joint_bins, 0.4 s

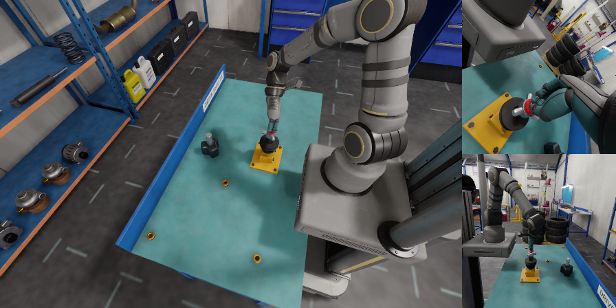R joints 58 21 21 118 20 71 -145, 308 -122 182, 1 0 -100, -12 99 0, 3, tips 13 32 102, 18 47 104, 3 49 104. Torso joints 579. Base. Camera 266 417 747, 21 -55 -81, -95 -31 -4

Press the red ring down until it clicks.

128 127 128 128 128 129 128 0 127 124 130 128 130 129 128 129 128 128 128 128 128
